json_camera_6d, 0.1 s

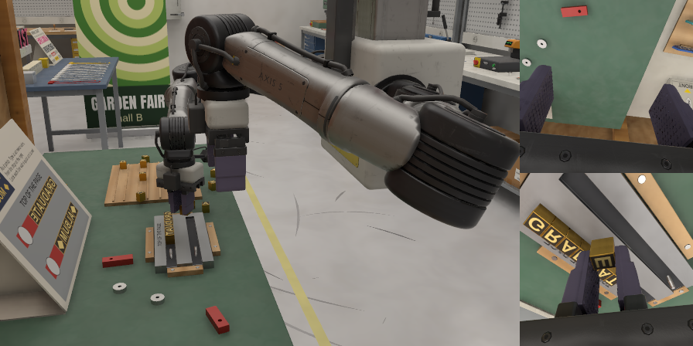R -178 76 1189, 0 94 34, 93 12 -34, 19. L -48 -6 730, 0 94 34, 19 33 -92, 94. Base. Camera 551, 0 -94 -34
{"right": {"position": [-0.178, 0.076, 1.189], "rotation": [0.357, -0.316, 0.879, 0.934, 0.117, -0.338], "gripper": 0.019}, "left": {"position": [-0.048, -0.006, 0.730], "rotation": [0.981, -0.067, 0.180, 0.192, 0.331, -0.924], "gripper": 0.094}, "base": [0.000, 0.000, 0.000]}

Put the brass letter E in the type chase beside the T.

{"right": {"position": [-0.186, 0.091, 1.148], "rotation": [0.043, -0.330, 0.943, 0.999, 0.013, -0.041], "gripper": 0.010}, "left": {"position": [-0.049, -0.006, 0.730], "rotation": [0.981, -0.066, 0.180, 0.192, 0.331, -0.924], "gripper": 0.094}, "base": [0.000, 0.000, 0.000]}
